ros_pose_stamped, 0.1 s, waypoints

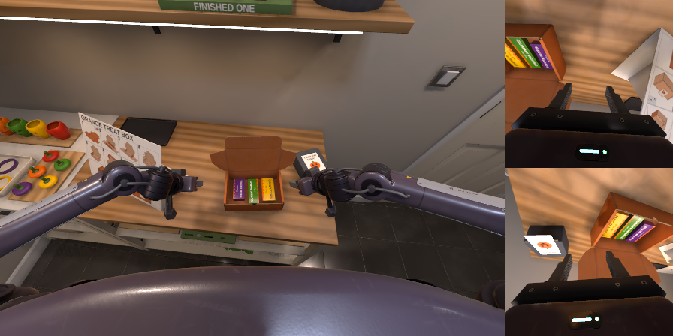R 473 -177 176, 55 23 -80, -39 92 0, 65. L 465 224 171, 50 -9 -86, 8 100 -5, 65. Base. Head 0 56. Camera 126 0 772, 56 0 -83, 0 -100 0
right_pose: {position: {x: 0.4727, y: -0.1774, z: 0.1759}, orientation: {x: -0.190, y: 0.931, z: 0.062, w: 0.307}}
right_gripper: {position: 0.0645}
left_pose: {position: {x: 0.4649, y: 0.2238, z: 0.1709}, orientation: {x: 0.032, y: 0.964, z: -0.036, w: 0.263}}
left_gripper: {position: 0.0651}
base: {forward: 0.0000, left: 0.0000, turn_left: 0.000}
head: {pan: -0.001, tilt: 0.976}

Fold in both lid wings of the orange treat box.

right_pose: {position: {x: 0.4787, y: -0.1774, z: 0.1759}, orientation: {x: -0.188, y: 0.931, z: 0.062, w: 0.308}}
left_pose: {position: {x: 0.4848, y: 0.1838, z: 0.1809}, orientation: {x: 0.103, y: 0.951, z: -0.045, w: 0.289}}
base: {forward: 0.0000, left: 0.0001, turn_left: 0.001}
head: {pan: 0.000, tilt: 0.976}
